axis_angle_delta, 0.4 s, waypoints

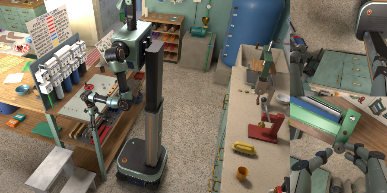R 399 -716 239, 0 0 -100, 52 -85 0, 23, tips 0 -21 146, 12 20 147, -12 19 146. L 223 311 77, -36 17 -92, -5 -99 -16, 126, tips 0 75 145, 12 -74 147, -12 -74 147. Base. Camera -515 1336 1293, 26 -74 -62, -94 -33 -1

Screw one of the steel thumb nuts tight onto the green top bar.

right position: -0.1 -0.2 0.0; rotation: 0.00 0.00 1.00 53.4; gripper: 0.8; thumb: 0.0 1.3 -0.5; index: 0.0 -0.9 -0.3; middle: 0.0 -0.9 -0.3
left position: 0.0 0.0 0.0; rotation: -0.05 -1.00 0.05 0.3
base: -0.1 0.0 0.0
